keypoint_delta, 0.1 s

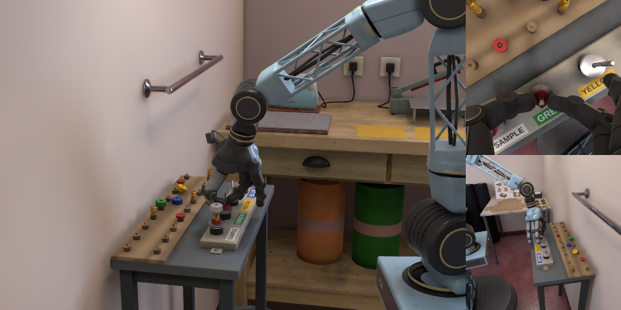R -17 558 1470, -20 96 21, 72 0 70, 14, tips 0 -22 158, 30 95 176, 0 15 160, -30 94 177. Camera 607, 0 28 96, 100 0 0

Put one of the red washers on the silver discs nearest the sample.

R501503500510501510490501490t500505497i500500500m500492496r500500500
